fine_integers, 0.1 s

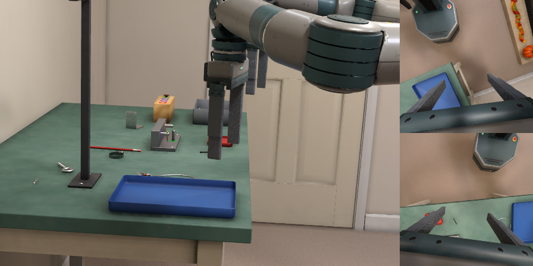R 669 -294 221, 0 0 -100, 0 100 0, 128. L 593 306 196, 0 0 -100, 0 100 0, 128. Base. Camera 272 1522 502, 28 -93 -22, -95 -30 4
66890,-29450,22104,9,31394,56,12800,59262,30608,19555,-1,31403,54,12800,0,0,0

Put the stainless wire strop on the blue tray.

67158,-29240,21926,5,31422,34,12800,59536,30793,19323,-5,31427,35,12800,2630,2407,-5
